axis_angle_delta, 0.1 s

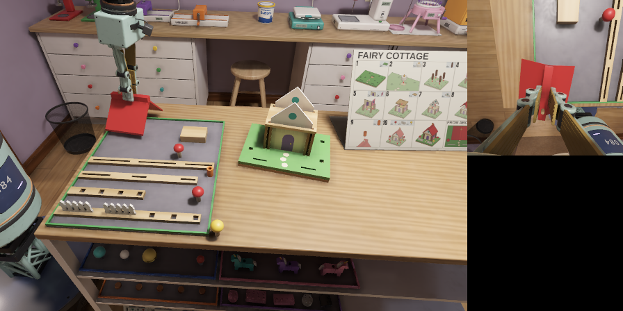R 436 279 127, -10 -2 -99, -15 -99 4, 17. Camera 806 -521 578, -3 75 -66, 100 6 2

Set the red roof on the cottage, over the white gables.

position: 0.0 0.0 0.7; rotation: -0.42 0.87 0.25 0.1; gripper: 0.0
